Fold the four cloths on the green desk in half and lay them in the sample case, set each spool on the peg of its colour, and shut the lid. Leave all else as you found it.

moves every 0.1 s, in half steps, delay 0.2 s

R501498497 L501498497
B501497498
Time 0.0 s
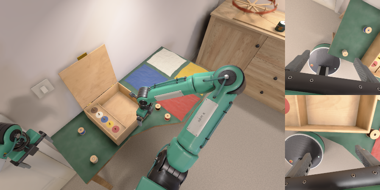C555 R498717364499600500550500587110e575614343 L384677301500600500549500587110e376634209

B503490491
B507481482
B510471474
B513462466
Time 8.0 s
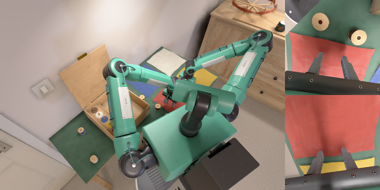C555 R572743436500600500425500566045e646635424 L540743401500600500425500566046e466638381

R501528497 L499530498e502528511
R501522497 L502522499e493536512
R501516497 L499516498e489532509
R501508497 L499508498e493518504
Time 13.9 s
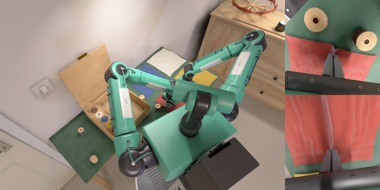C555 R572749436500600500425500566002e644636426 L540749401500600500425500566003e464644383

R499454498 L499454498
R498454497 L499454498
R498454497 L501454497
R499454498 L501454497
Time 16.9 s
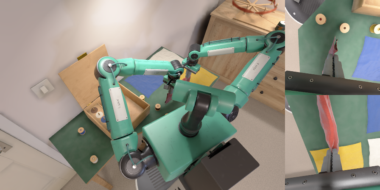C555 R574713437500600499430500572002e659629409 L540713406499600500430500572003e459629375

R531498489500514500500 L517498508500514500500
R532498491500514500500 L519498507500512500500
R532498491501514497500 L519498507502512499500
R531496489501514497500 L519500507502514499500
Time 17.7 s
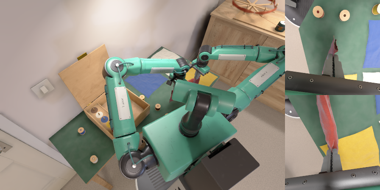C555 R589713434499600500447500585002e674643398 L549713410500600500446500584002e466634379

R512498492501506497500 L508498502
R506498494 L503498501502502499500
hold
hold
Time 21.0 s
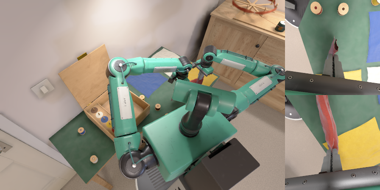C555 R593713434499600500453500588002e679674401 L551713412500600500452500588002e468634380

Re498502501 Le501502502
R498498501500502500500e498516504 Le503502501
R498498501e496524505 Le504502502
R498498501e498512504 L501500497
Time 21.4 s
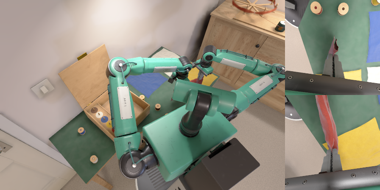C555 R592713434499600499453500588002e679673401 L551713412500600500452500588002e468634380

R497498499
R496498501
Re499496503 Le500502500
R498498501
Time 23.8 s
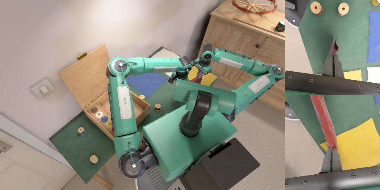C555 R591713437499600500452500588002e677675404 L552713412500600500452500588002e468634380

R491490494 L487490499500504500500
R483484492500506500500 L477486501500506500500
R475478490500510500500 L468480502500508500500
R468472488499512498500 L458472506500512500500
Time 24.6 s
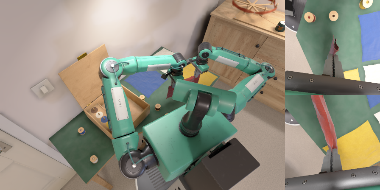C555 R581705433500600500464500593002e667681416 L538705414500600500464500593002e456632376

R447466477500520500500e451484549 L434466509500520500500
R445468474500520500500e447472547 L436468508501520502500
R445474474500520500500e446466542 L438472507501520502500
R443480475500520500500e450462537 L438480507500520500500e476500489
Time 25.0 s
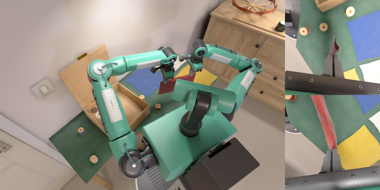C555 R571699429500600500477500597002e655679428 L526699416500600500477500597002e444632371

R442486473500522500500e453458533 L436486508500520500500e454512480
R441490472500522500500e452456529 L436490508500522500500e452518481
R440492470498520501500e453454526 L435494507500522500500
R441496472498520501500e444468527 L439496506500520500500
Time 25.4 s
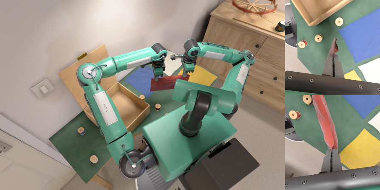C555 R558695423500600500493500600002e643669436 L512695418500600500493500600003e434633366

R441496472501522502500 L442496507500520500500
R438496471501522502500 L441496508501522502500
R437496469500522500500 L439496506501522502500
R436496468500522500500 L441496505500522500500
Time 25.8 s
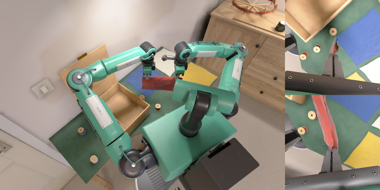C555 R545694417500600500509500600002e629663442 L499694420500600500509500600003e426636362

R434498469500522500500 L441496505500522500500
R435498471500522500500 L444496506500522500500
R434496469500522500500 L444498506500522500500
R433496467501522502500e423476507 L445498503500522500500
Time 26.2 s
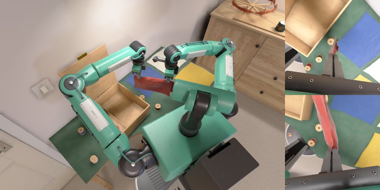C555 R531694411500600500526500597002e612660446 L485694422500600500526500597003e418639357

R432498468501522502500 L446496502501522502500
R432496468500522500500 L446496502501522502500e477508479
R432498468500522500500 L447498503500522500500e478510481
R431498471499522503500 L449498502500522500500e479512483
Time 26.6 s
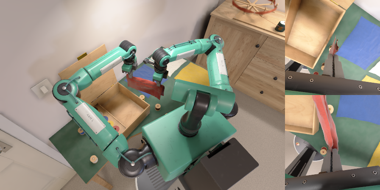C555 R516694404500600500542500591002e594654447 L473694423500600500542500591003e412642352

R434498472499522503500 L452498500500522500500e481510482
R438498471500520500500 L457496500500520500500e483512485
R445498474500518500500 L461496499500516500500e485512488
R452498478501514502500 L468498499501514502500
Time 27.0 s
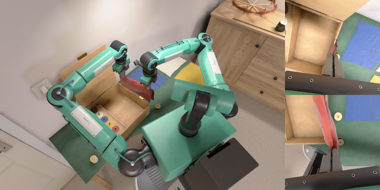C555 R500694398500600500557500582002e577651445 L462694423500600500557500582003e408644347

R463498484501512502500 L476498499501512502500
R476498489500508500500 L484498498500508500500
R486498493500504500500 L492498498500504500500
hold
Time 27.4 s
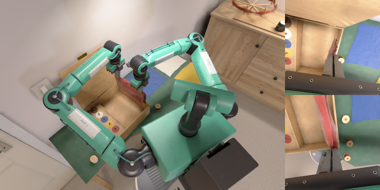C555 R490693394500600500566500575002e568649443 L455693423500600500565500576003e405645345

L502498499500502500500
R502498499
hold
hold
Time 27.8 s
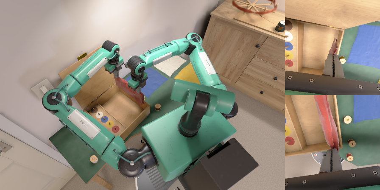C555 R489693393500600500566500575002e567649442 L454693423500600500566500575003e405645345

hold
R504498499
L504498499
hold
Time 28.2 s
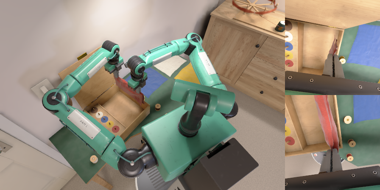C555 R489693393500600500566500575002e567649442 L454694423500600500566500575003e405645345

R502500499
hold
hold
hold
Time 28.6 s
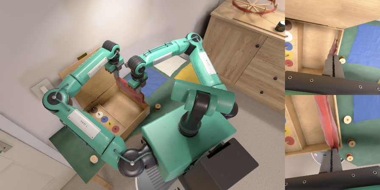C555 R489693393500600500566500575002e567649442 L454694423500600500566500575003e405645345

hold
hold
hold
hold
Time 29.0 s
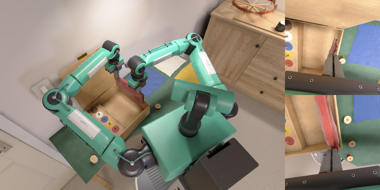C555 R489694393500600500566500575002e567649442 L454694423500600500566500575003e405645345

R503504501 L502506499
R503514501 L503514501
R504526502 L504524502
R505536504 L505534504
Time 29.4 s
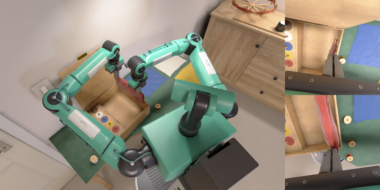C555 R489694394500600500566500575002e567650443 L454695424500600500566500575003e405646345

R507544503 L506542506
R506550501 L505546504
R503550501 L504548502
R503548501 L501546502502500499500
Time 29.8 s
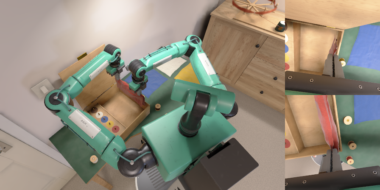C555 R490703395500600500566500575002e568656444 L455703425500600500566500575003e405651347

R502546499502500499500 L502548499e497522502
R502546499 L502546499503500498500e496520501
R502540499503500498500 L502540499503500498500
R501534497 L501534497503500498500
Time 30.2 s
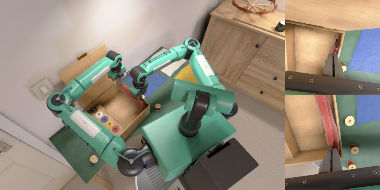C555 R490715395501600501566499575002e567662445 L455714425501600501566499575003e404656347

R498526494503502498500 L498526494503500498500
R496518491503502498500 L493518490503500498500
R490512485503500498500 L488510486503500498500
R484510479503500498500e466498489 L485508481503500498500
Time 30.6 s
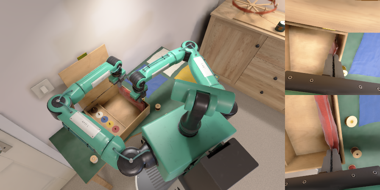C555 R489722394503600504566496575002e565665445 L455722424503600504566495575003e402659345

R483512478502500496500e466498489 L483510478502500496500
R484512479 L483514478502500496500
R485514481502500499500 L485514481503500498500
R488514482503500498500 L486514483
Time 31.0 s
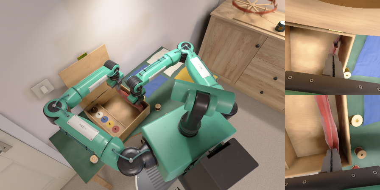C555 R485725390505600505566493575002e557664442 L451725420505600506566492575003e398662339

R489514483503500498500 L487514484502500499500
R490514485 L490512485
R493510490502500499500 L493508490502500499500
R497504492 L498506494
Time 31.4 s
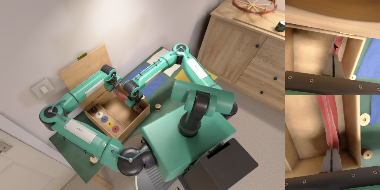C555 R483728387506600507566490575002e552666440 L448728417506600507566490575003e395664335

L499502496
hold
hold
hold
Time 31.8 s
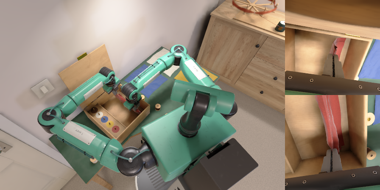C555 R482730385507599508566490575002e550666439 L447729415507599508566490575003e394665333

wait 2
R499502496 L501502497
R497508492 L497506492502500499500
R492514488502500499500 L491512487
R487518484 L487516484
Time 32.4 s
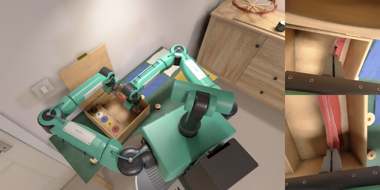C555 R481731385507599508566490575002e549667439 L446730415507599508566489575003e394665333

R485520481 L486520483502500499500
R488522482502500499500 L486520483
R488522482 L486522483502500499500e492510484
R488522482 L486522483e492508481
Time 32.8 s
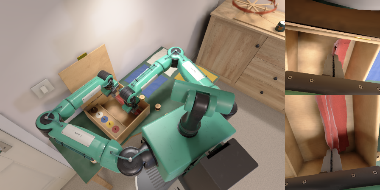C555 R478735381508599509566488575002e544669436 L443735411508599509566488575003e391668328

R488522482502500499500 L486522483502500499500e492510481
R489524483 L488522482
R486520483 L487520484502500499500
R489524483502502499500 L487524484
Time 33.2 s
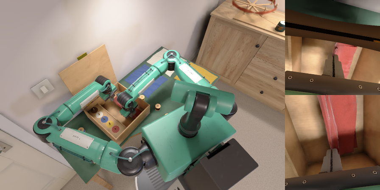C555 R475740378509599510565487575002e538672433 L440740408509599510565487574003e389670323

R490524485 L488524486
R490522485500500500500 L490522485
R494516487 L492516488
R497510492 L496510493
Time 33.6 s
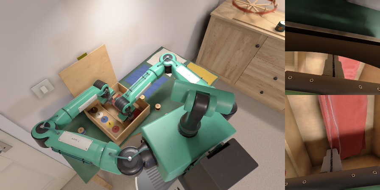C555 R472746374510599511566486574002e534676430 L437745405509599510565486574003e388673319

R499504496 L501504497
hold
hold
R501498497500500500512 L499498496500500500512
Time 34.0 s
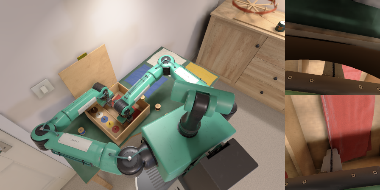C555 R471748373509599511566486574002e533677429 L436748403509599510565486574003e388673318

R498498494500500500520 L496498493500500500520
R496498491 L495498492
R495498492 L496498491
L498496494
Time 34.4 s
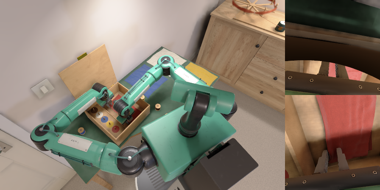C555 R470748372509599511566486574022e532677428 L435748402510599510565486574023e387673317

R501496497
R501490497497500502500 L501490497498500504500
R498484494494500506500 L498482494494500506500
R498478494493500507500 L498476494494500506500
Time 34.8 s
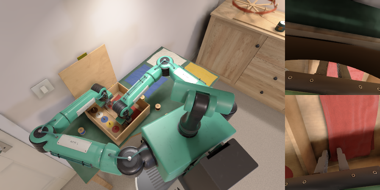C555 R469747371509599510566486574022e532677428 L434747401509599510565486575023e387673316

R497472495493500507500e510488508 L497472495494500506500
R499460498494500506500 L498458497493500507500
R503446501494500506506 L503446501493500507506e508470519
R509432506493500507500 L509432506493500507500e510460522
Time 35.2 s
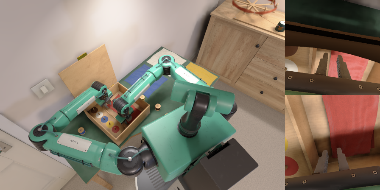C555 R468742370504600505566493575022e534674430 L433742400505600506566493575023e388669318

R514422510494500506508 L514422510494500506507e513462527
R518418517497500502500 L520416516e515462526
R523412524498500501507 L524412522498500501507
R529414529 L527414527
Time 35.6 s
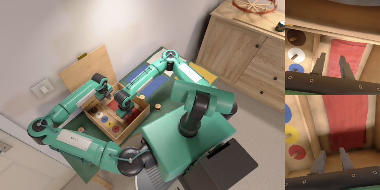C555 R470727372500600501566500575036e540666434 L435726402500600501566499575035e390660323

R532420531500500500503 L532420531500500500503
R527436527 L530436528
R524452522 L524450522
R517468515 L516466513
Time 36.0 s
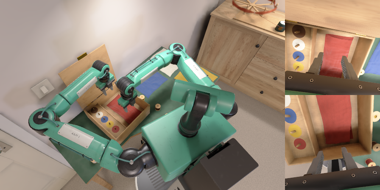C555 R476707379499600500566500575046e549658437 L442707410500600500566500575045e394653330

R510484508 L510482508
R504494502
L503498501
R502498499
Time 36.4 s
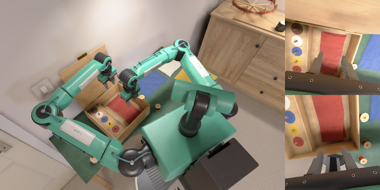C555 R478703382500600500566500575046e552656438 L444703412500600501566499575045e396651332

L503498498
R504498499
R508498505500498500500 L503498501500498500500
R512498511500494500500 L505498504500494500500
R523500521500490500500 L512498507500490500500
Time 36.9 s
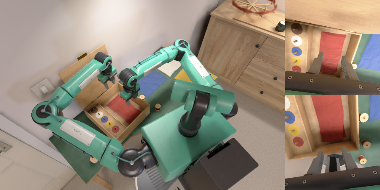C555 R478703382500600500566500575046e552656439 L444703412500600501566499575045e396651333

R531500530500484500500 L515500512500484500500e511492517
R539500541500480500500 L519500514500480500500
R544500550500476500500 L523498516500476500500
R548502555500472500500 L525500517500472500500
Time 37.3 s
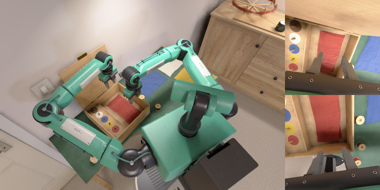C555 R485703389500600500557500582046e560658442 L446703415500600500556499583045e398649335

R550502558500470500500 L526502519500470500500
R550504563500470500500 L528504517500470500500
R549504564500470500500 L530504516500470500500
R546504563500470500500e571514511 L531504515501470502500
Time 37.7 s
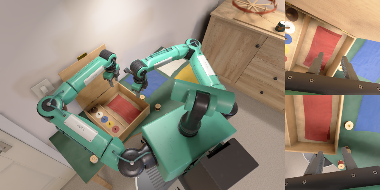C555 R494704401500600500540500592046e576662447 L450703418500600500539500592045e401649341

R543506563500468500500e567512507 L531506515501470502500
R543508563502468499500 L533506514500470500500
R542508564502470499500 L536506515500470500500
R540508565500470500500 L536508515500468500500
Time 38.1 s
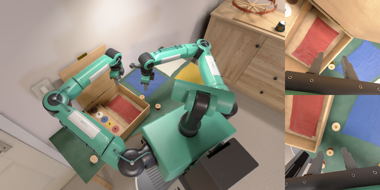C555 R503705415500600499516501599046e591666449 L457705422500600500516500599045e406648347

R539508563500470500500 L536508515502468499500e525494527
R536508562501470502500 L538508514502470499500
R533510562501468502500 L539510513500470500500
R530514564502468499500 L538514514500470500500
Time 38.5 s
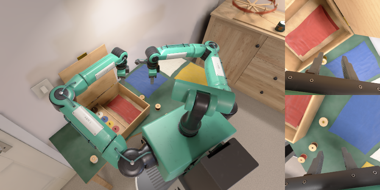C555 R512708430500600499493501600046e603669449 L465707426500600500492500600045e411646352

R527518566502470499500 L535516518500470500500
R522522570500470500500e524512496 L533522521502470499500
R514528572500468500500e515508497 L531528525502470499500
R508534574503468501500 L529534529500470500500
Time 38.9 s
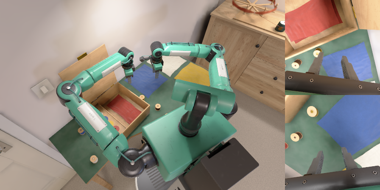C555 R519712447500600499467501594046e611672448 L474712431500600500466500594045e417647359

R504538576503470501500 L527540530500470500500
R501540578500470500500 L525542534501470502500
R497544576500470500500 L523544535503470501500
R494544571503472501500 L521544536502472499500
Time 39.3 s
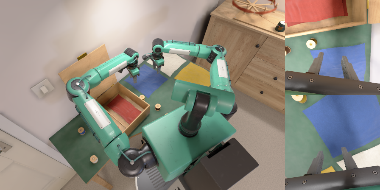C555 R520721465500600499445501584046e611676448 L480720439499600500445500584045e424651367

R492542565503474501500 L519540533500474500500
R493536555501478502500 L516536528500478500500
R493530545501482502500 L514528525502482499500
R494518528502488499500 L510520515502488499500
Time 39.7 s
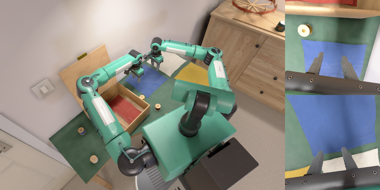C555 R519729479500600499431501573046e607680448 L484729446499600499431500572045e431657373

R495510515502492499500e482500502 L504510507502492499500
Re491496501 L501504502
hold
R501498497
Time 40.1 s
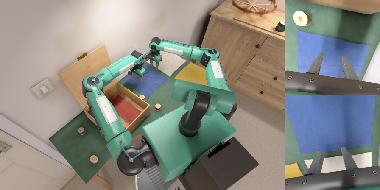C555 R518734485500600500425500566046e604681448 L486733450500600500425500566045e434659375

hold
hold
hold
R498496497 L498496497
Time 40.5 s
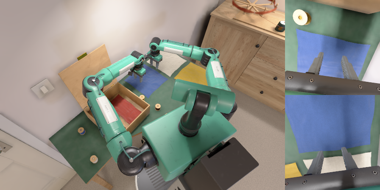C555 R518734485500600500425500566046e604681448 L486733450500600500425500566045e434659375

R495496496
L498498497
L498498497
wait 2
R501504497 L499504498
